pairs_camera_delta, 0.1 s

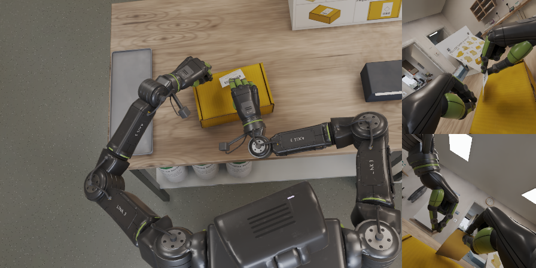R 96 -157 1273, -20 -64 74, -22 -71 -67, 0, tips 16 43 123, 18 52 125, 6 45 63, -10 43 56, -22 42 51. L 19 -177 1311, 39 2 92, -64 72 26, 0, tips 16 -42 124, 24 -51 126, 6 -49 125, -10 -41 60, -22 -40 55. Base. Camera 2179, -10 -32 -94

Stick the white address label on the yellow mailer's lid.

R: position x=+2 y=+9 z=+6 rotation rx=+0.0 ry=+0.0 rz=+0.0 thumb thumb_x=+4 thumb_y=+16 thumb_z=-6 index index_x=+3 index_y=-22 index_z=-11 middle middle_x=+0 middle_y=+0 middle_z=+0 ring ring_x=+0 ring_y=-1 ring_z=+0 little little_x=+1 little_y=+0 little_z=+0 | L: position x=+10 y=-1 z=+3 thumb thumb_x=+0 thumb_y=-2 thumb_z=-1 index index_x=+0 index_y=+2 index_z=+0 middle middle_x=+0 middle_y=+1 middle_z=+0 ring ring_x=+0 ring_y=+0 ring_z=+0 little little_x=+0 little_y=+0 little_z=+0 | base forward=+0 left=+0 turn_left=+0.0
